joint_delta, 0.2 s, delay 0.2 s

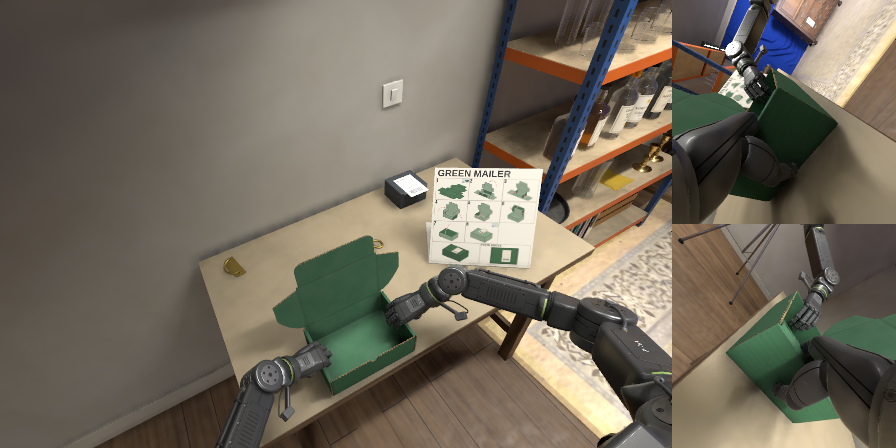R joints 45 44 -57 84 98 -50 -76, 548 -152 816, 28 15 -95, 4 98 17, 4, tips 13 33 102, 18 48 104, 4 50 104, -10 53 101, -23 53 91. L joints 52 36 -70 76 110 -43 -85, 558 78 800, 27 -26 -93, 3 97 -26, 6, tips 12 -28 104, 17 -46 104, 3 -48 104, -11 -49 102, -24 -53 92. Torso joints 714. Base. Camera 145 184 1672, 67 -30 -68, -47 -88 -8

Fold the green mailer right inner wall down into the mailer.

R480479529449565480406496t501517493i499487494m500496498r500499500l501496499 L492493504488506501483494t504486496i501504498m500501500r500502499l501500500 B500500500
